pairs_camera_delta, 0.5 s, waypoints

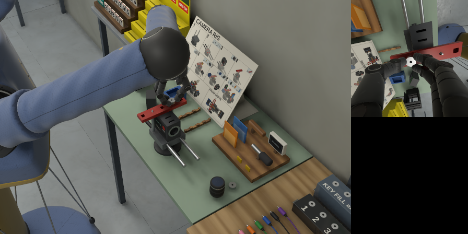R -11 -70 1696, 0 71 71, -96 20 -20, 14, tips 0 -18 176, 15 18 178, -15 17 177. Base. Camera 1342, -1 -71 -70

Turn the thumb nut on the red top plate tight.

position x=+0 y=+3 z=-3 rotation rx=+0.1 ry=+40.5 rz=+40.1 grip=-14 thumb thumb_x=+0 thumb_y=+17 thumb_z=-8 index index_x=+0 index_y=-14 index_z=-6 middle middle_x=+0 middle_y=-12 middle_z=-5 | base forward=+0 left=+0 turn_left=+0.0
